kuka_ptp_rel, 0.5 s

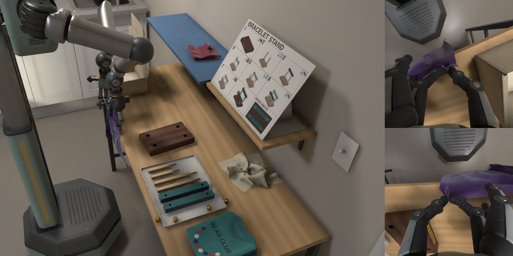R joints 72 19 -126 107 -54 -28 83, 325 -97 66, 0 -1 -100, -3 100 -1, 1, tips 0 -10 144, 23 77 145, 0 8 146, -23 77 145. L joints 71 20 -126 107 -60 -31 59, 321 129 63, 2 10 -100, 46 88 9, 0, tips 0 7 146, 23 -78 145, 0 -11 148, -23 -80 145. Torso joints 938. Base. Camera 81 -1495 1113, 33 72 -61, 92 -39 3

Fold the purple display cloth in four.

R: PTP_REL {A1 -1.01, A2 1.18, A3 1.50, A4 -1.76, A5 1.34, A6 -6.64, A7 -3.50}
R: GRIP(0.0)
L: PTP_REL {A1 0.35, A2 -0.25, A3 -0.58, A4 -1.84, A5 2.48, A6 -6.59, A7 -1.19}
